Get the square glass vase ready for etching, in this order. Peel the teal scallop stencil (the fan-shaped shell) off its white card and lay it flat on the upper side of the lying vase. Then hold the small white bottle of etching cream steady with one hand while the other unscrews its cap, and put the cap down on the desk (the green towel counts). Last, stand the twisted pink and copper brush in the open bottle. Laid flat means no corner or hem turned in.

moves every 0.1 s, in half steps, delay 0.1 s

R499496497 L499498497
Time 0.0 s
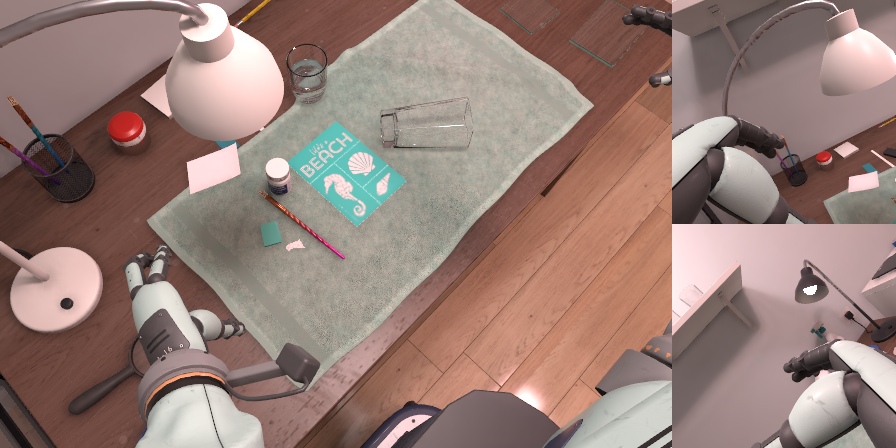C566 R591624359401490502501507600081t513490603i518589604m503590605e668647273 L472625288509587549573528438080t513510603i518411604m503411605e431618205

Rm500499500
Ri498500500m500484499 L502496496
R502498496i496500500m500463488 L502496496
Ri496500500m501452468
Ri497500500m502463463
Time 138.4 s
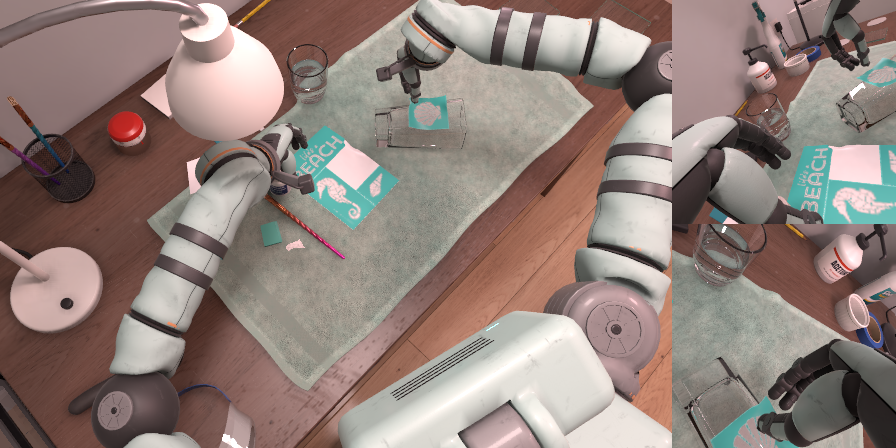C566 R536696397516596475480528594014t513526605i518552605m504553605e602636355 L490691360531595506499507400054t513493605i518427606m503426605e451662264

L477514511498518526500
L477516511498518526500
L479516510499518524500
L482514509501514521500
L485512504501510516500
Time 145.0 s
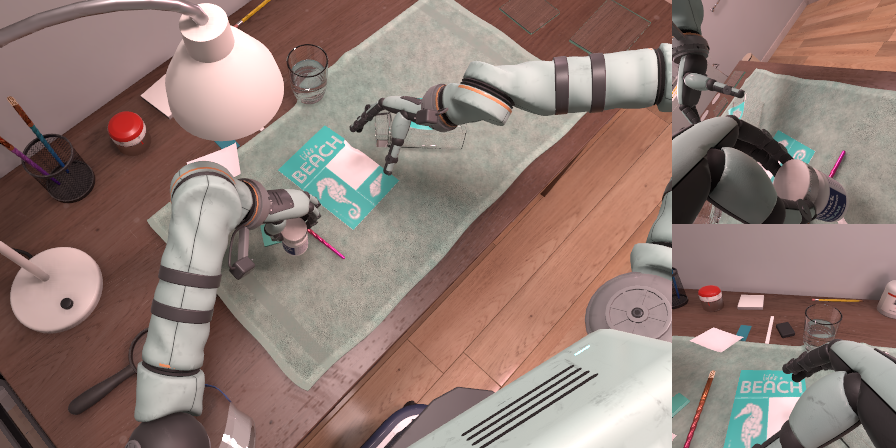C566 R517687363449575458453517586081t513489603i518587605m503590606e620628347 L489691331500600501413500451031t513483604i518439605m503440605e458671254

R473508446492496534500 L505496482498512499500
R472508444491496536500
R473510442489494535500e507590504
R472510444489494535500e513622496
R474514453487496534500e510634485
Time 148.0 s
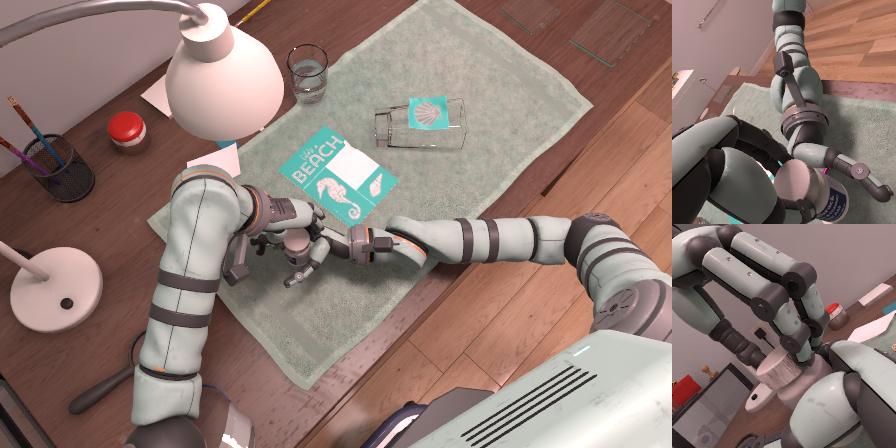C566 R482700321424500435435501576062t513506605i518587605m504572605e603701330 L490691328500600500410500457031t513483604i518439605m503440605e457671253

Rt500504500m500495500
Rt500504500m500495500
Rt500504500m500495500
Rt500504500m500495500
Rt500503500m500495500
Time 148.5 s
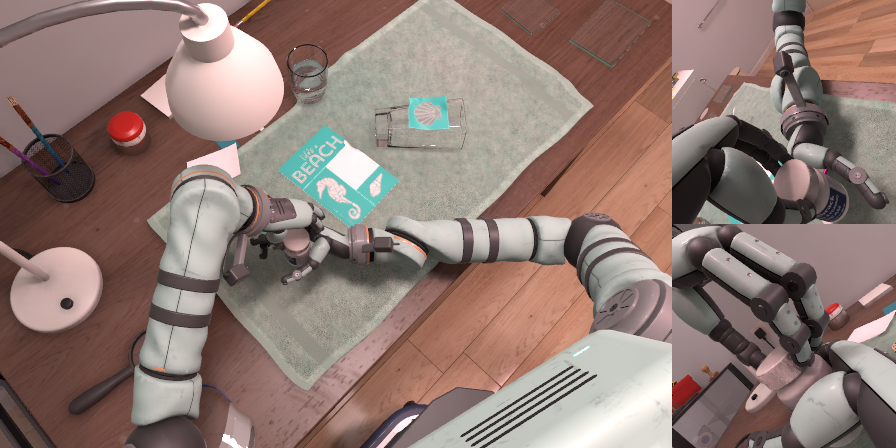C566 R482700321424500435435501576052t513511605i518587605m504565605e603701330 L490691328500600500410500457031t513483604i518439605m503440605e457671253

Rt500503500m500495500
Rt500503500m500495500
Rt500503500m500495500
Rt500503500m500495500
Rt500503500m500495500
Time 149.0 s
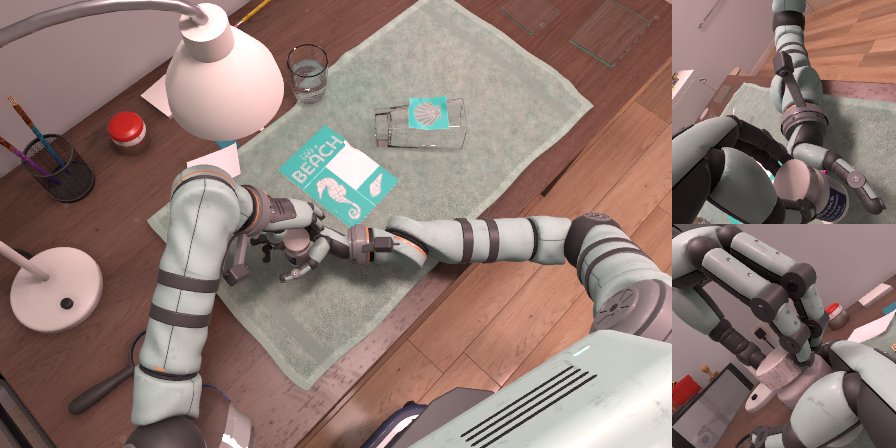C566 R482700321424500435435501576044t513515605i518587605m504557605e603701330 L490691328500600500410500457031t513483604i518439605m503440605e457671253

Rt500503500m500495500
Rt500503500m500495500
Rt500503500m500495500
Rt500503500m500495500
Rt500503500m500495500
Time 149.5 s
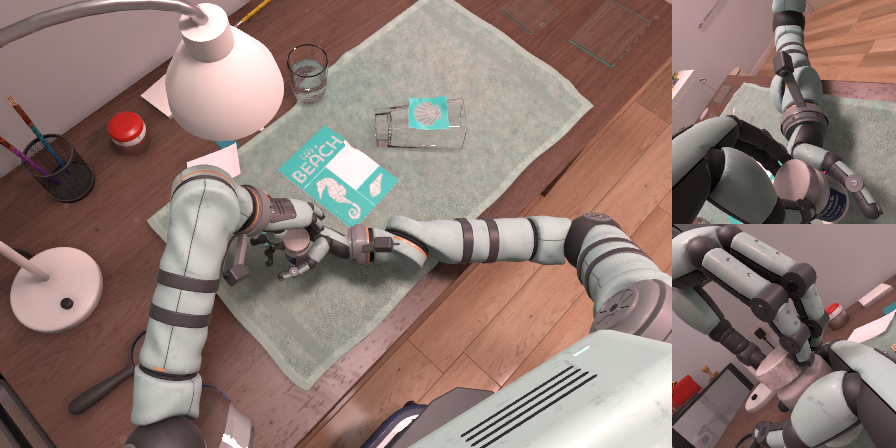C566 R482700321424500435435501576037t513519605i518587605m504550605e603701330 L490691328500600500410500457031t513483604i518439605m503440605e457671253

Rt500503500m500495500
Rt500504500m500495500
Rt500504500m500496500
Rm500497500
Rt500503500
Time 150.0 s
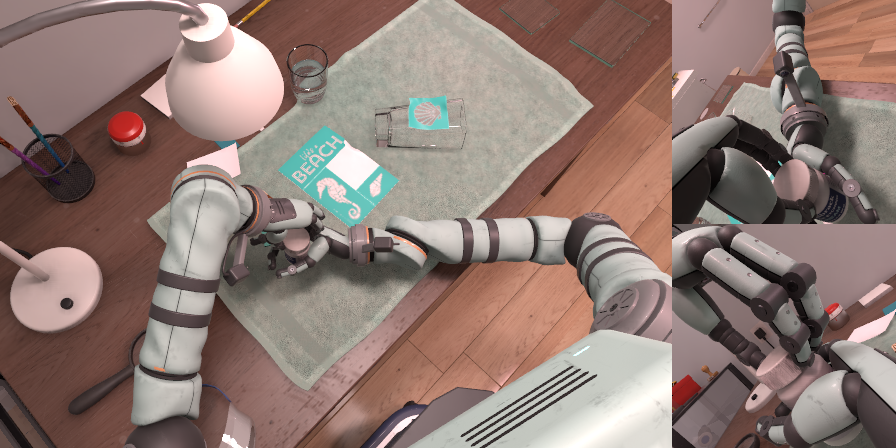C566 R482700321424500435435501576028t513524605i518587605m504543605e603701330 L490691328500600500410500457031t513483604i518439605m503440605e457671253

Rt500502499i500498501m500499499
Rt502522491i499483503m500493495
Rt505537478i499468502m501487491
Rt507540471i499462499m501484490
R499496497t504525483
Rt503525486i500479490m502483491
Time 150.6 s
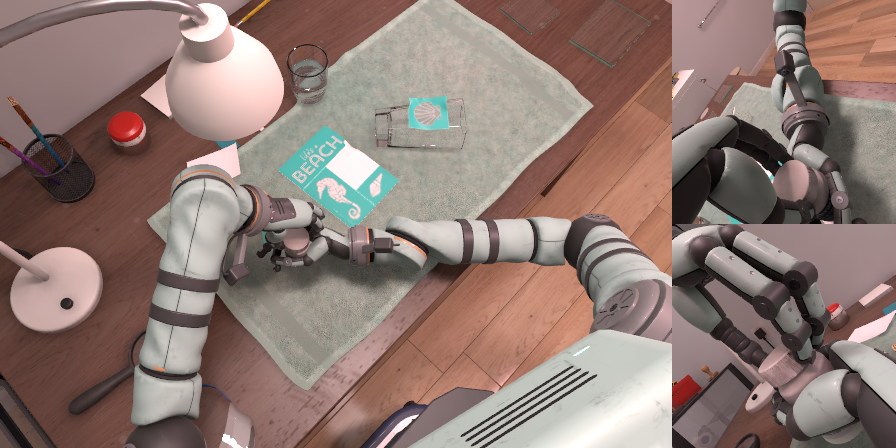C566 R482700321423500436436500577000t516546594i517561608m504535600e603701330 L490690328500600500410500457031t512483604i517439605m503439605e457671253

Rt502524488i500484491m502486493
Rt502527483i500490493
Rt503530479i500496498m501490494
Lt505471490i500520494m500509497
L499498497t507456479i499530488m500515495
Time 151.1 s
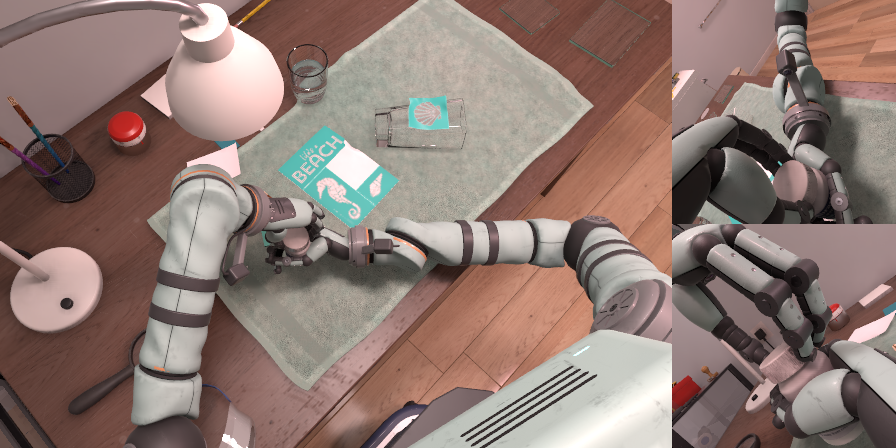C566 R482699321423500436436500577000t515545597i517551603m504534602e603702329 L490690328500600500410501457032t511484604i517439605m503439605e457671253

Rt503528481m502487492 Lt509451472i499534484m501518493
Lt509451471i498535483m501519493
L502498496500496500500t509451471m501519493
L502496496500486500500
Rt502528481m502486491 L500496496500474500500i499536483
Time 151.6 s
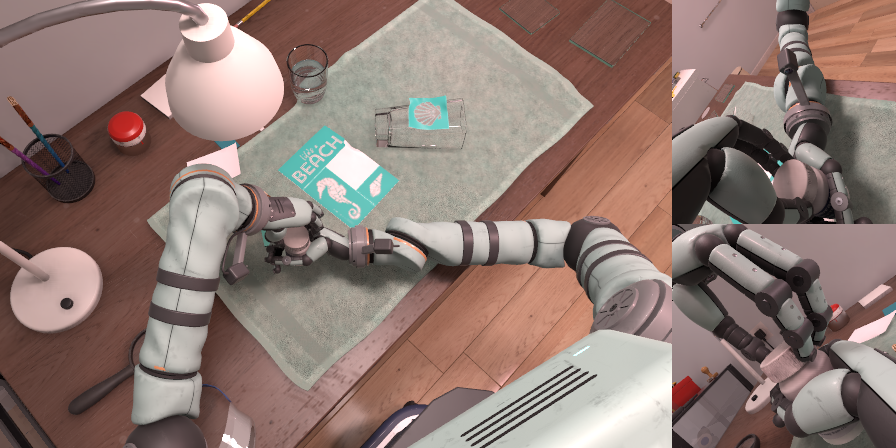C566 R482700321423500436436500577000t516545598i517551603m504535602e603702329 L490690329501600500410501456030t511482604i518439605m502440605e457671253

L500498496500456500500
L500498496500436500500
L501498498499418502500t515451470i498534483m502520491e486518475
L501496498499406502500
Rt501527482i500493498m502485490 L498496499500402500500t524452471i497532484m501521491e495504493
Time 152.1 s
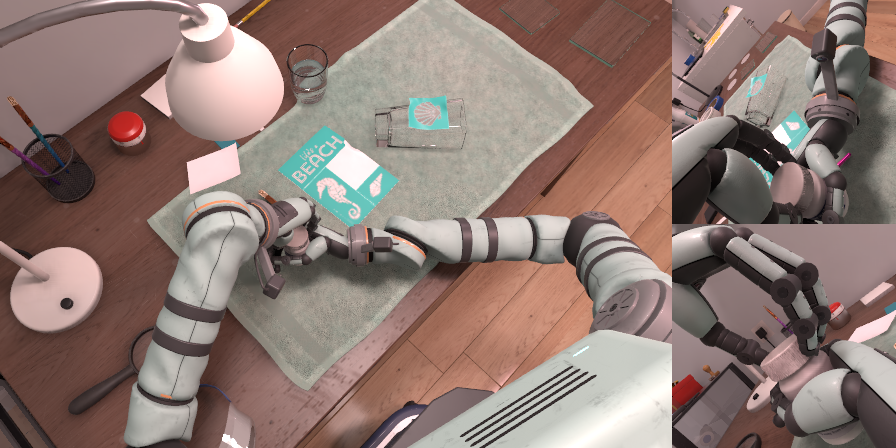C566 R481699321424500435435501576000t516545598i517552603m504535602e603700331 L490691328501600500442500419027t499481603i520443605m503439606e453675247

L496496500500400500500t527452470i496529485m500523490
L496496500499398502500
Rm502484489 L494496499498396504500t533453471m498524490e529486535
Rm502483488 L495496497498396504500e536474545
Rt501527482m502486490 L499496497496400503500i496532483m499523490e523432552
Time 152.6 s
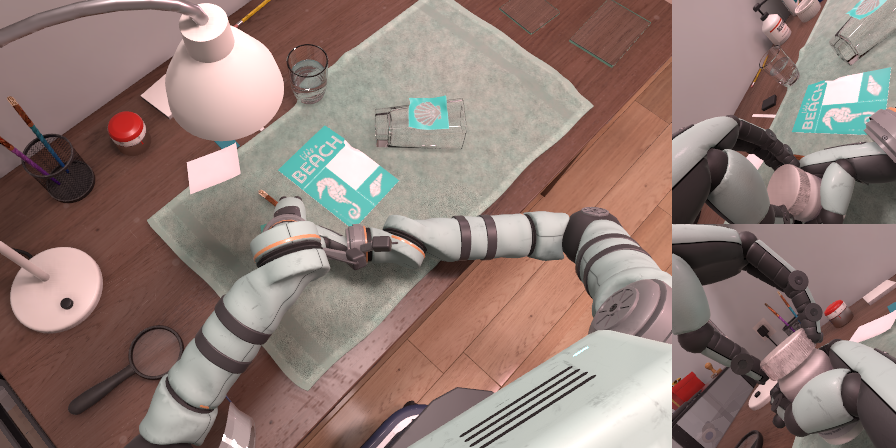C566 R481699321425500434434501575000t515545598i517552603m504534601e603700332 L490690329502600501531500405027t499480602i521444605m505438606e455674250

L501498498496400503500t518450468i498536482m503519492e518392558
L501498498499404502500t508452470i499538481m504515494e527364558
L501496498501412503500e542358550
L501494498499420502500t494456474e563358543
Rt501526483i500492497 L500492500500444500500e560388528
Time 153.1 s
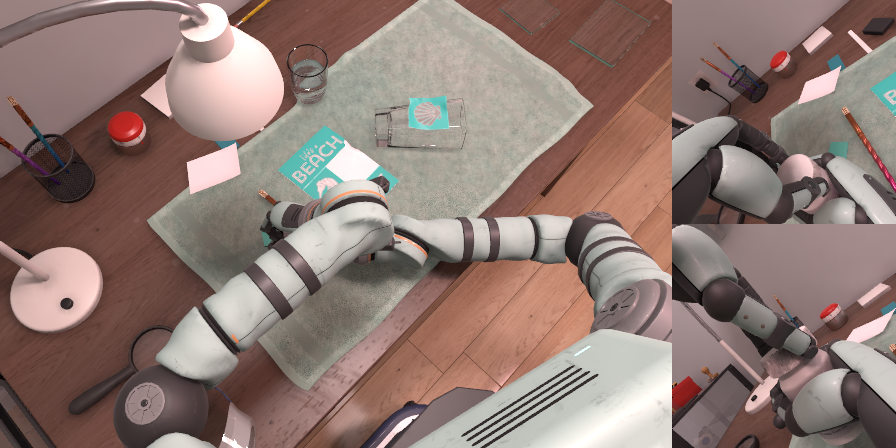C566 R482700322424499436436501576000t515545598i517552603m504533600e604700330 L489691329500600500594500466023t532478602i515439605m501445604e463644264

L498490499501474498500t490457475e535448515
Lt489457475
L497494501
Rt500525484m502486491 L499496497500500500500t489456474i501538480m502513494
hold
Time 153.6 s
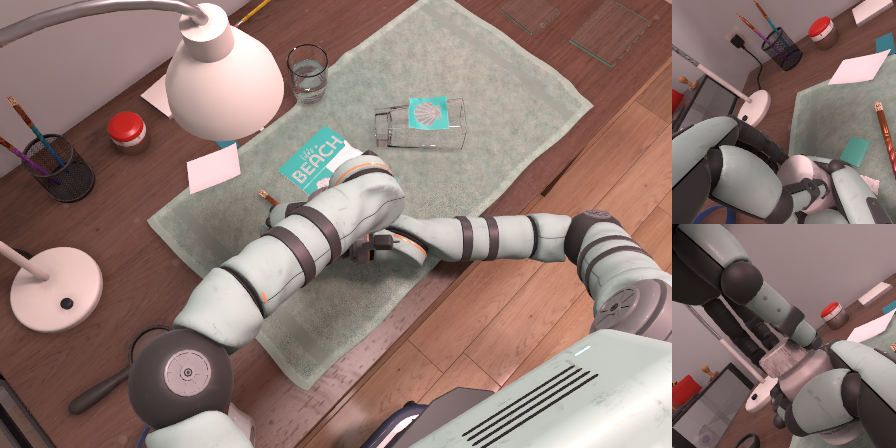C566 R482700322424500435435501576000t515545598i517552603m504533600e603700331 L489690329501600500600499492024t529479603i515439605m501445604e470629267

Lt489455473m503514493
hold
Lt490454472i500538481
hold
L500498496t498465486i499526491m501513496
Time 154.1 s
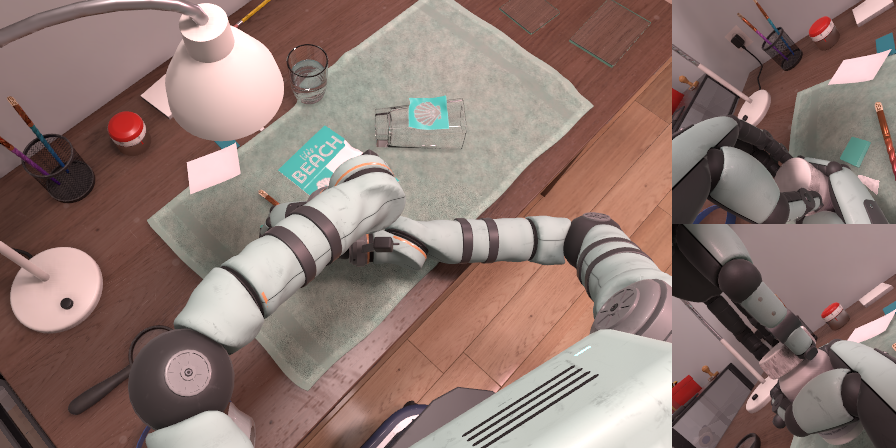C566 R482700321424500435435501576000t514545598i517552603m504534601e603701330 L489690329501600500600499492029t518482604i518439605m503441605e470629267

Rm502485489 Lt505491499i499506499m500505499
Lt511501500i498499500m499503499
Lt510501500i498498500m499501499
Lt506500499i499498499m500500499
Lt503501500i499498500m500498500
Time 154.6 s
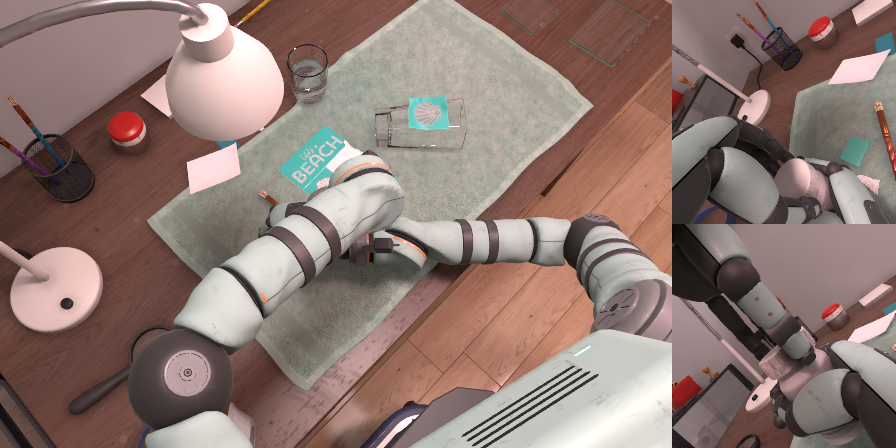C566 R482700321424500436436500576000t514545598i517552603m504533600e603701330 L489690329501600500600499492033t519485604i519437606m502439605e470629267

Lt499507500i499493500m501494500
Lt495512500i499487500m501487500
Lt494509500i500490500m501489500
Lt494504500i500496500m500495500
Lt496500500i500502500
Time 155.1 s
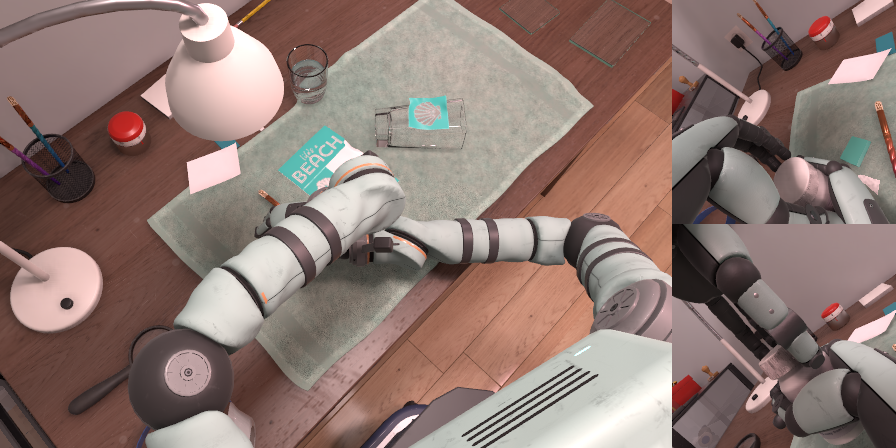C566 R482699321424500435435501576000t514545598i517552603m504533600e603701330 L489690329500600500600500492054t517494604i518426606m503428605e470629267

Li500503500m500501500
L500496500t499499500
L502494505
L502494510500512500500
L502496505500552500500
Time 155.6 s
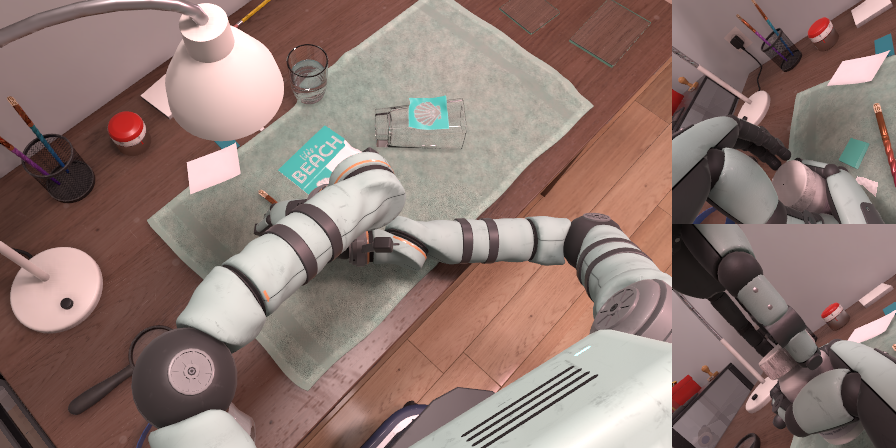C566 R482699321424500435435501576000t514545598i517552603m504533600e603701330 L489690330500600500600500490053t513494604i518428606m503428605e471629268

L501498498500588500500
L498496495501600498500
L500496496501600498500
L502498496501600498500
L502498496501600498500
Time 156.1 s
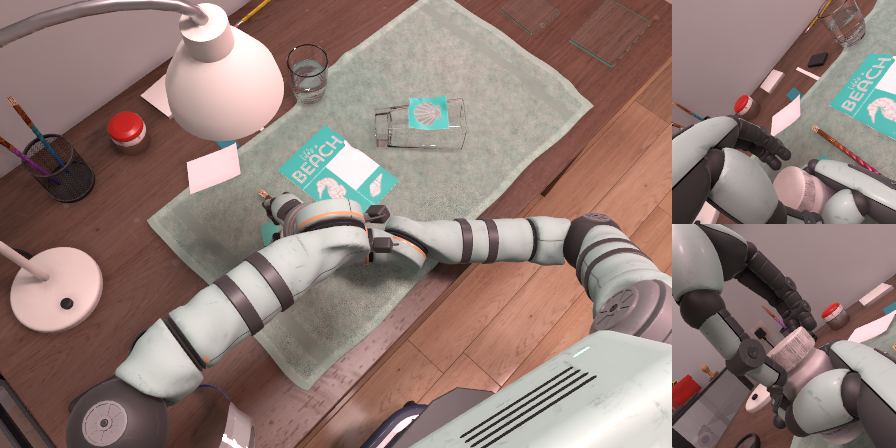C566 R481699321424500435435501576000t514545598i517552603m504533600e603701330 L490690330500600499559499419053t513494604i518428606m503428605e454641258

L500496496501602498500
L500498496501602498500
L500498496501602498500
L499498497501600498500
L499496497501600498500
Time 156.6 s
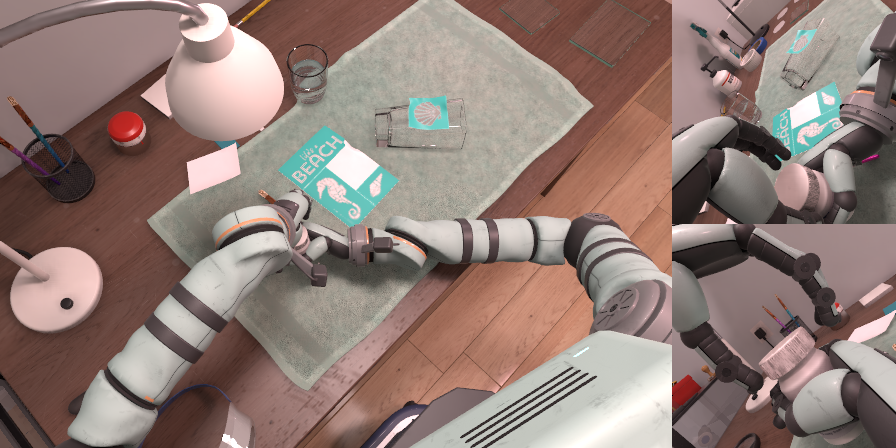C566 R482699321424500435435501576000t514545598i517552603m504533600e603701330 L489690330499600499466499406053t513494604i518428606m503428605e443652246

L499496497501602498500
L501498498500602500500
L502498496500588500500
L502496496501550498500
hold
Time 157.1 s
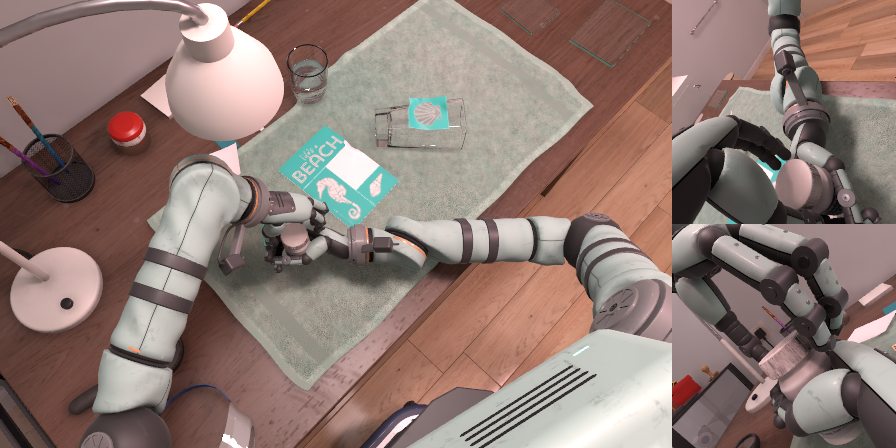C566 R482700321424500435435501576000t514545598i517552603m504533600e603701330 L489690330500600499406500466053t513494604i518428606m503428605e451656254

L500496496
hold
Rt501525485i500491497 L500496496500500500500t499496500i500503500m500504500
L498496495497500492500t499494500i500504500m500505500
L497498492496500487500i500504500m500505500
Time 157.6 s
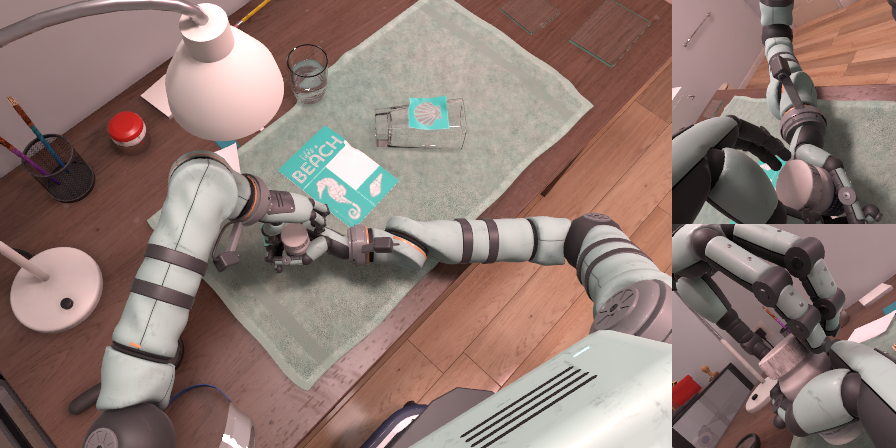C566 R482699321424500435435501576000t514545598i518551603m504533600e603701330 L489690330501600499405501469050t513492604i518429606m503430605e452656255

Lt500495500i500504500m500505500
L500496496499500497500t500496500i500505500m500505500
Lt500496500i500505500m500505500
Lt500496500i500505500m500505500
Lt500501500i500506500m500505500
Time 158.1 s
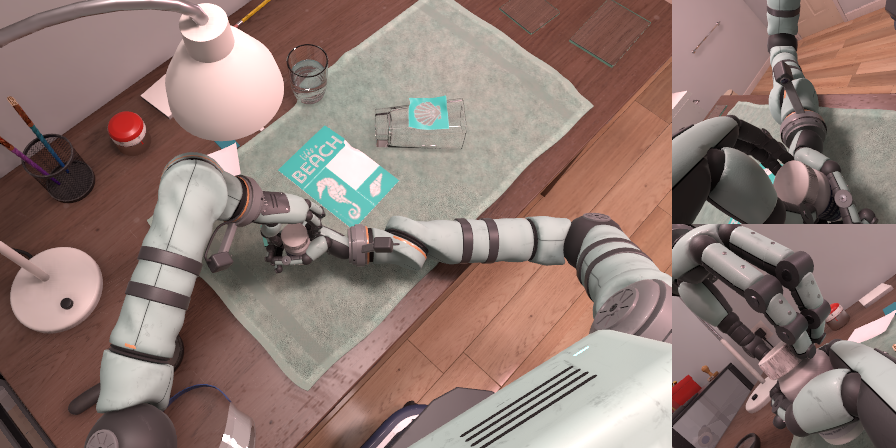C566 R482699321424500435435501576000t514544598i518551603m504533600e603701330 L489690329507600497405506469036t512486604i518436606m503437605e452657254

Li500506500m500502500
Lt501493499i500505499m500502499
L499496497500492500500t502479496i500510497m500504498
L499496497497472501500t503469491i499516495m500508497
L500496496496448503500t503470490i499518494m500509497
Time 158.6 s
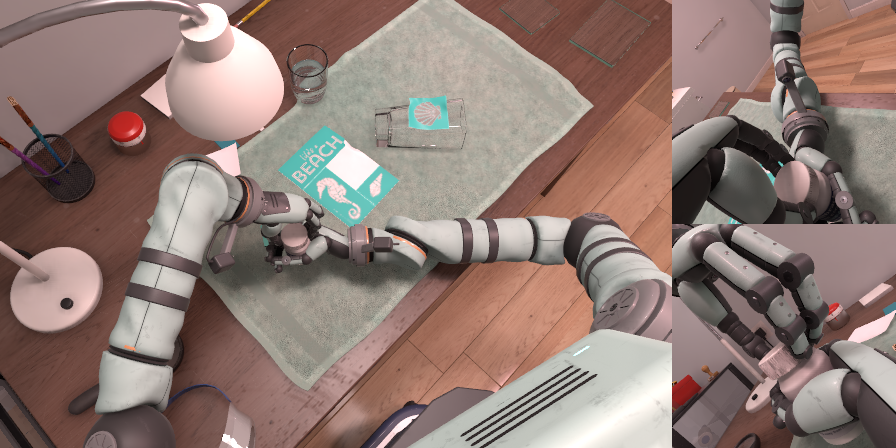C566 R482699321424500435435501576000t514544598i518551603m504533600e603701330 L489690329507600497407505463032t512484604i518439605m503440605e452657254

L502496496496424503500t503470490i499520494m500511497
L501496498494408504500
L501496498492402503500e476472477
L503496499495402502500
L503496499495402502500
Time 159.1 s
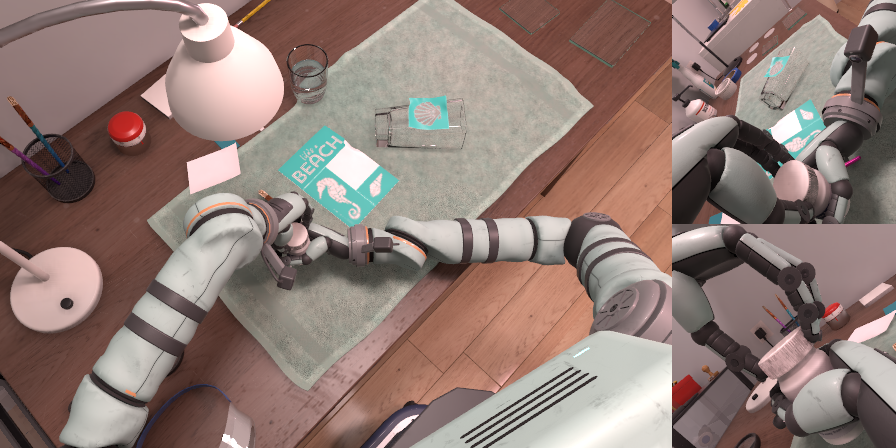C566 R482699321424500435435501576000t514544598i518551603m504533600e603701330 L489690329506600496462498408031t511483604i518439605m503440605e443653245

L500496500493400501500
L500496500492400503500
Rt501526483m502485489 L500496500493400505500
L500496500493400505500t506471491
L500496500494400504500
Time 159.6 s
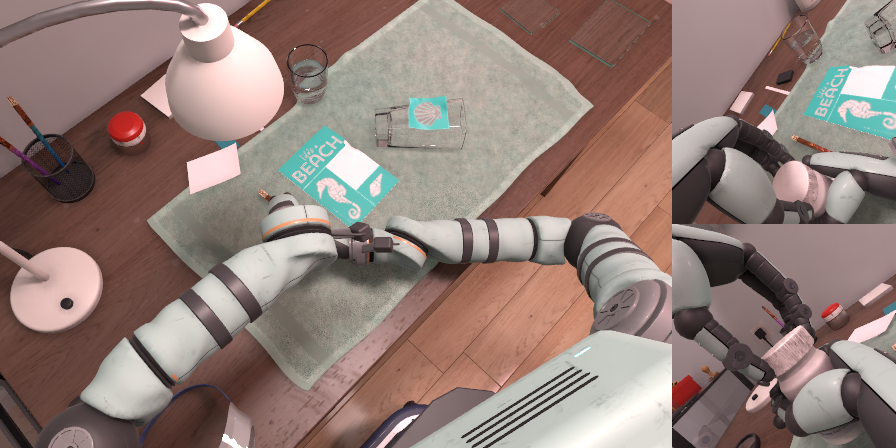C566 R482700321424500435435501576000t514545598i518551603m504533600e603701330 L489690329508600496553492415031t510483604i518440605m503440605e448639253

L498496499493400505500
L498496499491398504500
L499494497491400504500
L499494497493414505500
L501494498496452503500
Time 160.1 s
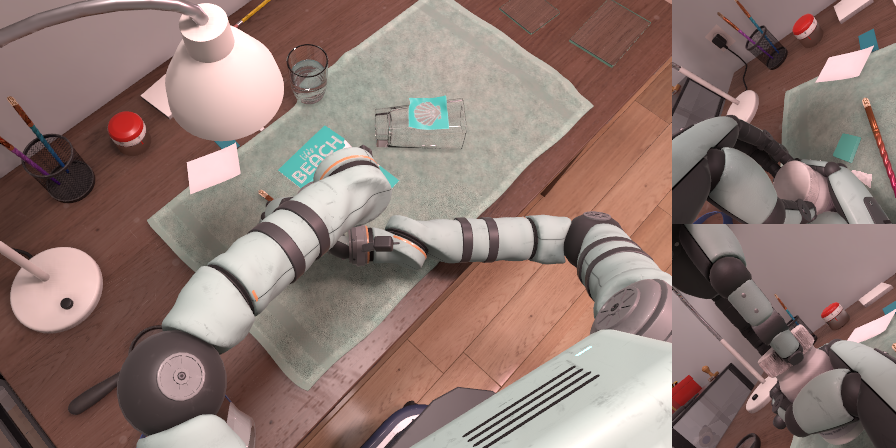C566 R482699321424500435435501576000t514545598i518551603m504533600e603700330 L489690330508600497599492494031t513484604i518440605m503441605e469626266

L501494498500484500500
hold
hold
hold
L502494496
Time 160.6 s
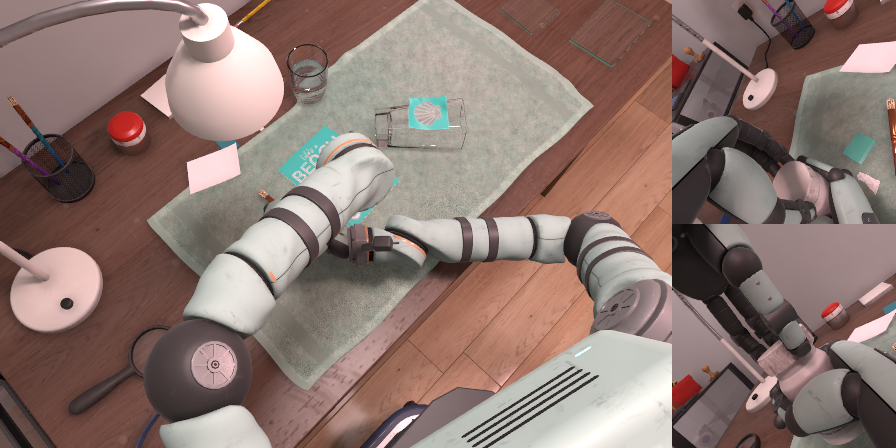C566 R482699321424500435435501576000t514545598i518551603m504533600e603700331 L489689330508600498599492508031t513484604i518440605m503440605e475624269

L500490496
L499488497
L501488498
Rt501525485i499490496 L501488498
L499486497
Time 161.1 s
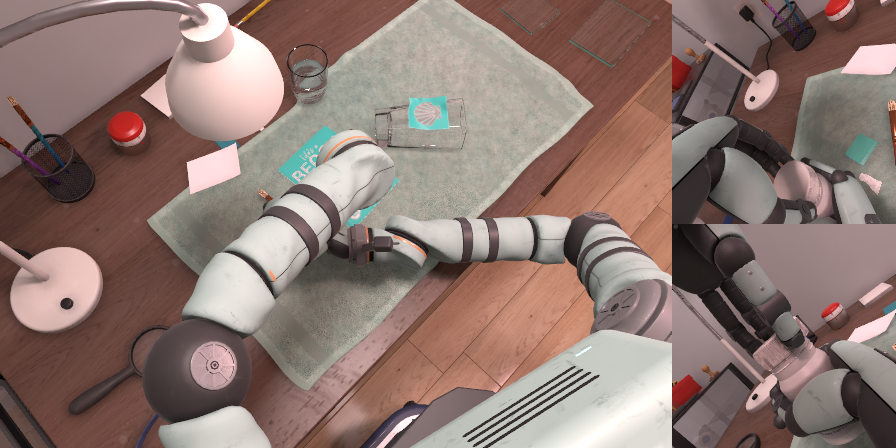C566 R482699321424500435435501576000t514545598i518551603m504533600e603700330 L489688330508600497599492508031t513484604i518440605m503441605e475624268

L499484497
L502486496498500499500t502470490m501509497
Rt501526483
hold
L499496497
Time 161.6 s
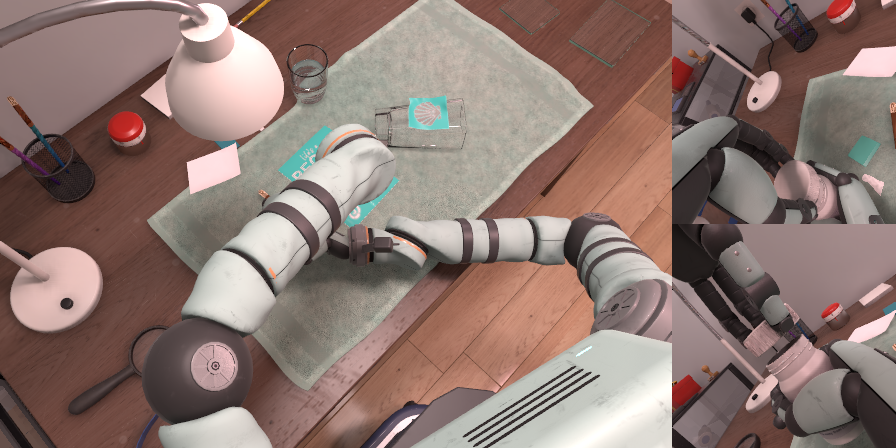C566 R482699321424500435435501576000t514545598i517551603m504533600e603701330 L489685330508600497599492508031t513484604i518440605m503441605e475622268

hold
R499498502 L498494495500504500500
R495498515 L496484489502514501500
R489496530 L494480481502522501500
R486496545502502501500 L491488473502530501500
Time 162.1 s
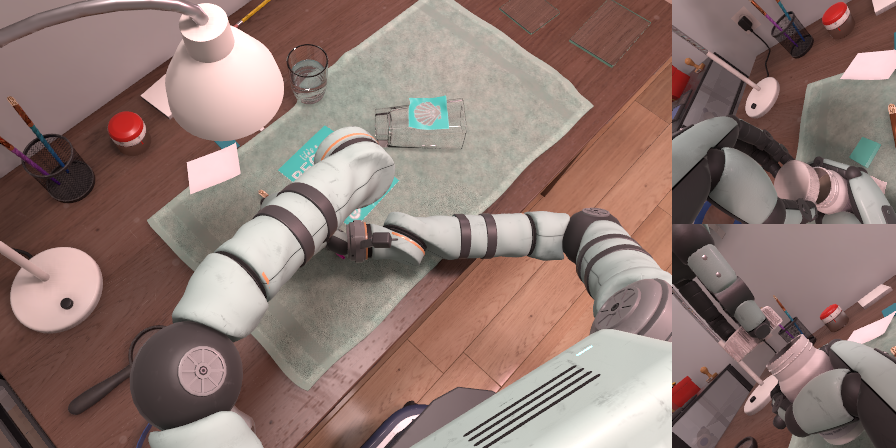C566 R481700324424500435435501576000t514545598i517551603m504533600e602700332 L488684329507600497600493500031t513484604i518440605m503441605e473621267

R485496553503504499500 L488498470502534501500
R483494556503506499500 L488510465502534501500e445518472
R481490560503508499500 L488520462504536502500e443528471
R481490560504508500500 L488526461504536502500e443532467
R481488560504508500500 L488530461501534503500
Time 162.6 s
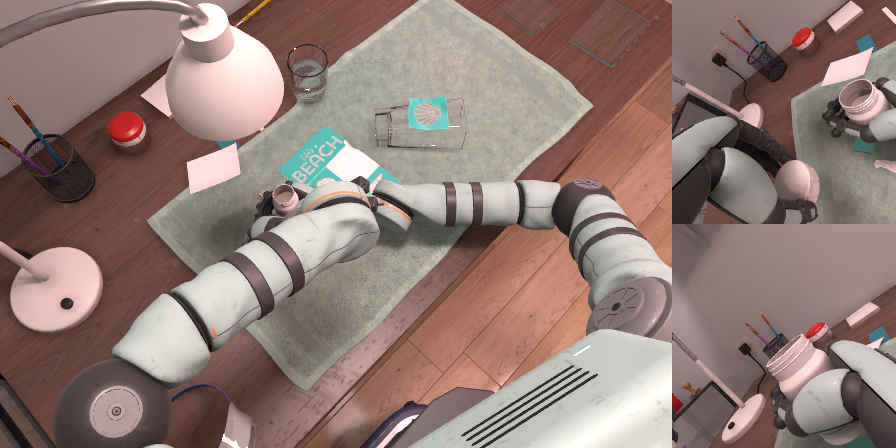C566 R476699340421501439439499579000t514545598i517551603m504533600e598692340 L484687320505600497594495467031t513484604i518440605m503441605e459622259

R482488558504510500500 L489534463501534503500
R482488558504510500500 L490536466502536501500
R479488559503510499500 L492538471502536501500
R480490557503510499500 L494540477502536501500t501470490m501509497
R482488554504508500500 L496542485502534501500
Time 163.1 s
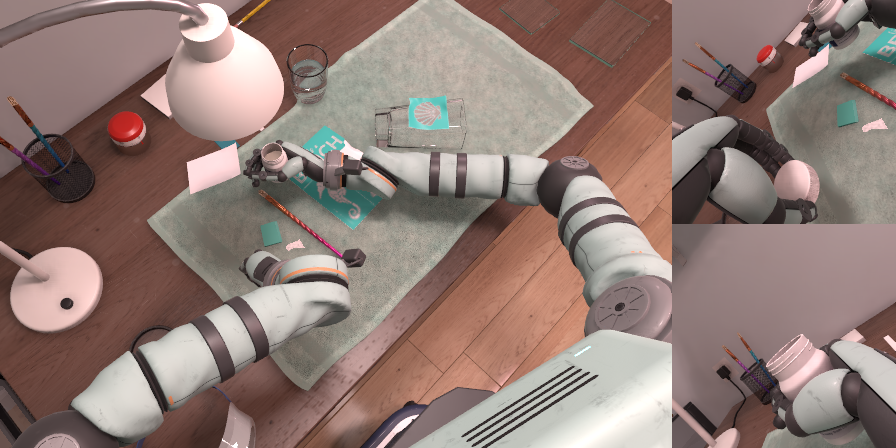C566 R471697358416503446446496584000t514545598i517551603m504533600e591685346 L482697312502600498578497437031t513484604i518440605m503441605e446633250

R484488550504508500500 L498546490502534501500
R488490541504508500500 L501548494504536502500
R491492527503506499500 L502548496504532502500
L502552496502522501500
R500496500 L499550497500514500500
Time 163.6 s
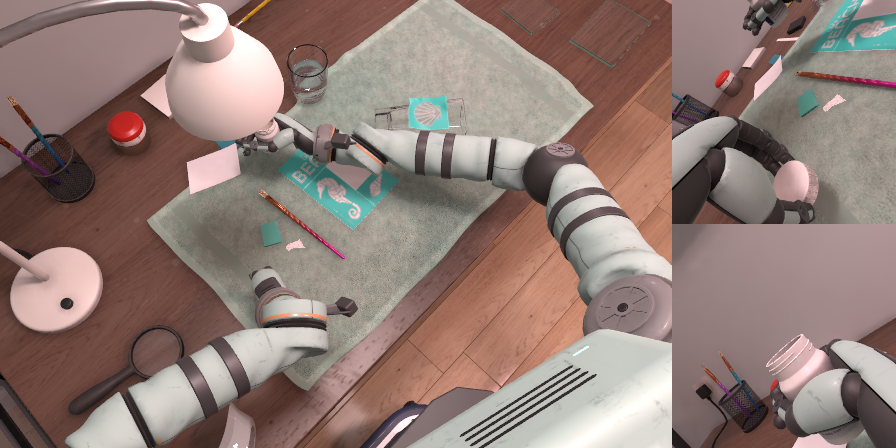C566 R467695370413504451451494587000t514545598i517551603m504532600e584680348 L481711310500600500554500416031t511484604i518440605m504440605e440647243

L500538496
L502524496
L501510498503500499500
hold
Lt505469489i499522493m500512496
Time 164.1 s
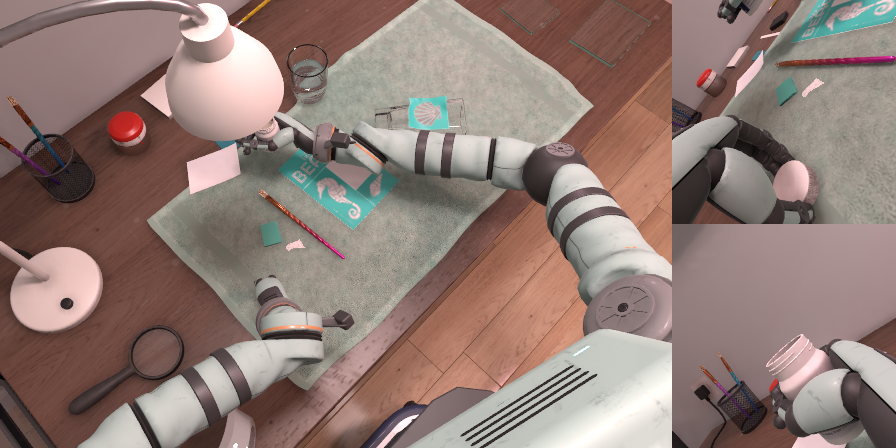C566 R467695370413505451451494587000t514545598i517551603m504532600e584680348 L481720310500600500550500414031t511484604i518440605m504440605e440655241

hold
hold
hold
hold
L500496500
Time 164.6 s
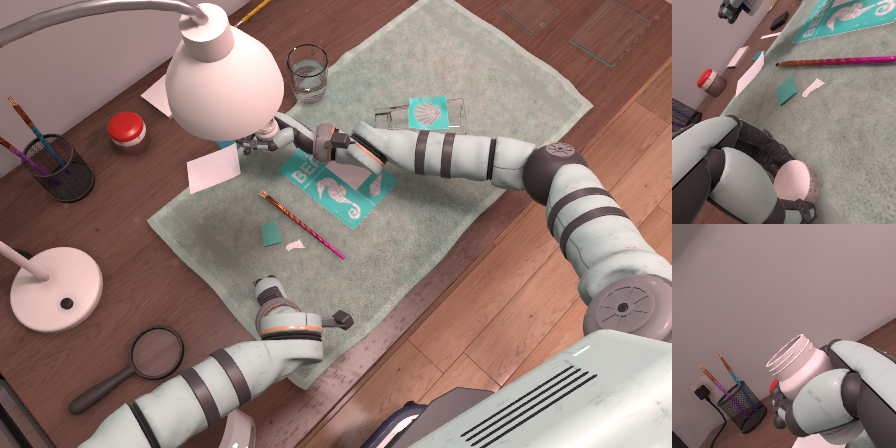C566 R467695370413505451451494587000t514545598i517551603m504532600e584680348 L481720310500600500550500414031t512484604i518440605m503441605e440655241

hold
hold
L500500496t503468489
Lt502474492i499517495m501508497
L501500498t501490498i499504499m500498499
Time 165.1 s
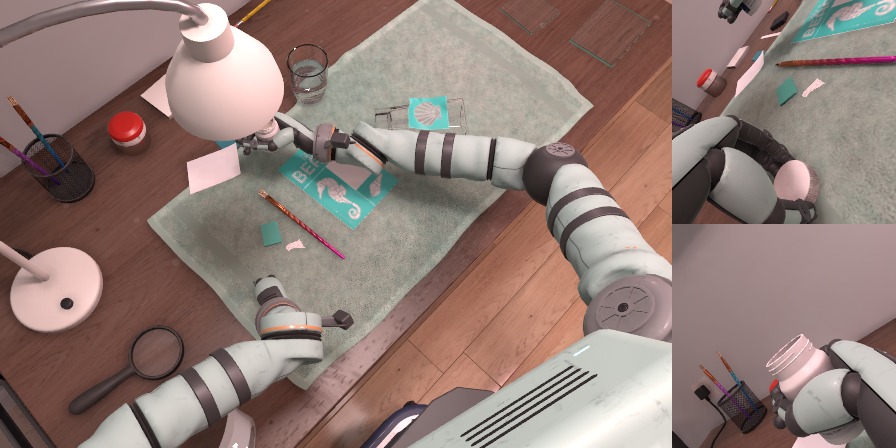C566 R467695370413505451451494587000t514545598i517551603m504532600e584680348 L481720310500600500550500414031t512484604i518440605m503441605e440655241

Lt500506500i500491500m500489500
Lt500510500i500488500m500487500
L499496497t500512500i500488499m500488500
L499484497t500510500i500490499m500493500
L501470498
